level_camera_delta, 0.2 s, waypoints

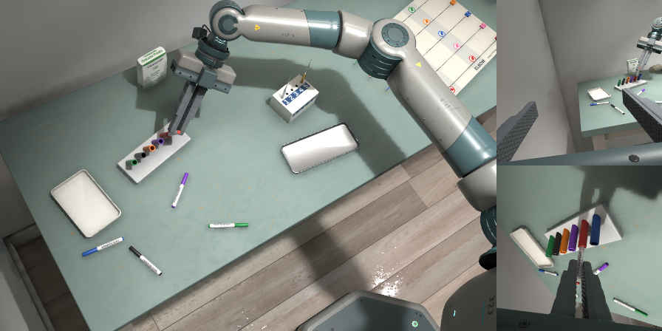R 1 1039 577, -33 75 -58, 92 40 -1, 8. L 19 906 -51, -52 9 85, 85 4 52, 128. Camera 1133, 14 89 43, 99 -15 0

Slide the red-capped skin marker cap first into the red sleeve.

R497506503500500500492 L500500500
